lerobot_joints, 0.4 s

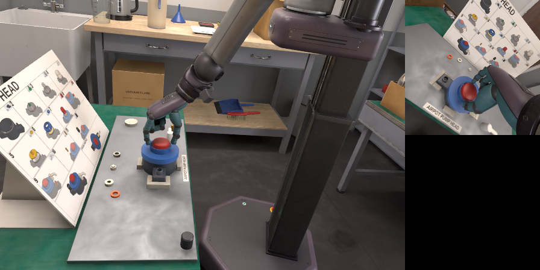R joints -75 79 -29 106 0 -29 50, 390 317 98, 0 0 -100, 90 43 0, 35, tips 15 12 125, 15 80 126, 6 44 65, -10 42 57, -22 41 52. Torso joints 881. Camera 199 975 512, 11 -87 -49, -97 -19 12
{"j1.pos": -75.3, "j2.pos": 78.9, "j3.pos": -28.5, "j4.pos": 106.3, "j5.pos": 0.1, "j6.pos": -29.4, "j7.pos": 50.5, "grip.pos": 37, "thumb_x.pos": 15.0, "thumb_y.pos": 12.2, "thumb_z.pos": 124.6, "index_x.pos": 14.5, "index_y.pos": 80.5, "index_z.pos": 125.7, "middle_x.pos": 6.2, "middle_y.pos": 44.3, "middle_z.pos": 64.8, "ring_x.pos": -10.3, "ring_y.pos": 41.6, "ring_z.pos": 57.1, "little_x.pos": -22.1, "little_y.pos": 41.3, "little_z.pos": 51.8, "t1.pos": 881.1}

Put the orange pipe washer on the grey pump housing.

{"j1.pos": -75.2, "j2.pos": 77.8, "j3.pos": -28.6, "j4.pos": 106.9, "j5.pos": -0.5, "j6.pos": -29.1, "j7.pos": 50.4, "grip.pos": 38, "thumb_x.pos": 15.0, "thumb_y.pos": 10.6, "thumb_z.pos": 124.5, "index_x.pos": 14.6, "index_y.pos": 82.4, "index_z.pos": 125.7, "middle_x.pos": 6.2, "middle_y.pos": 43.8, "middle_z.pos": 72.7, "ring_x.pos": -10.3, "ring_y.pos": 40.5, "ring_z.pos": 62.2, "little_x.pos": -20.8, "little_y.pos": 38.2, "little_z.pos": 57.6, "t1.pos": 881.1}
